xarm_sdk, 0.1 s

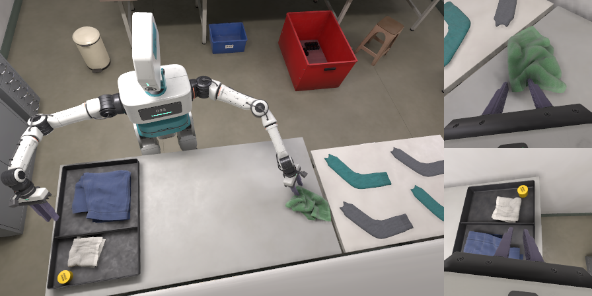R 472 -581 179, 48 12 -87, -22 -94 -25, 28. L 624 639 25, 38 40 -84, 72 -69 0, 55. Base. Camera 918 -2 1429, -41 19 -89, 29 95 7
right.set_servo_cartesian([472.0, -581.0, 179.4, -163.9, -25.1, -20.4])
right.set_gripper_position(189)
left.set_servo_cartesian([624.4, 638.6, 25.2, -179.9, -33.1, 46.2])
left.set_gripper_position(364)
base.move(0.0, 0.0, 0.0)

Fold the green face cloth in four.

right.set_servo_cartesian([472.1, -581.0, 179.4, -163.8, -25.1, -20.4])
left.set_servo_cartesian([624.4, 638.7, 24.2, -179.8, -33.0, 46.2])
